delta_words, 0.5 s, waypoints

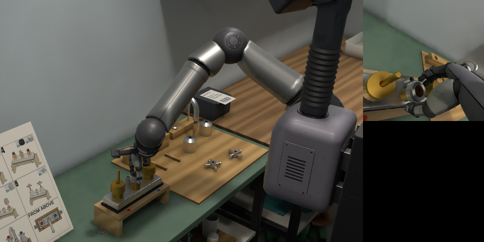R -63 799 1266, 0 100 0, -23 0 97, 44, tips 13 11 105, 20 67 105, 5 67 105, -8 34 55. Base. Camera 928, 3 45 89, 100 -7 0

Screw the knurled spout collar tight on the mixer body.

R right 0 ccw 60 close 1t500500500i500500500m500500500r500500500 B500500500
